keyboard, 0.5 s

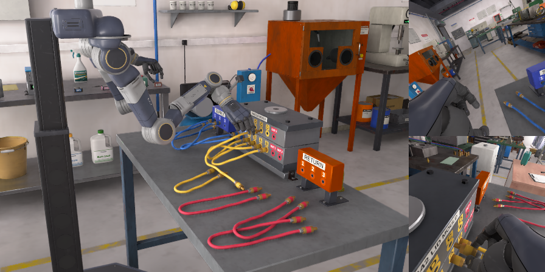R 177 452 1463, 43 88 19, 41 0 -91, 4, tips 18 33 124, 17 59 126, 6 45 63, -10 42 56, -22 42 50. L -236 340 1990, 42 91 -5, -80 34 -49, 19, tips 15 -23 124, 15 -71 125, 6 -43 74, -10 -40 66, -21 -39 60. Base. Camera 1445, 0 31 95, 100 0 0

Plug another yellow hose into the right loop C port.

R> d5 w5 x4 thumb -1 0 0 ring 0 1 0
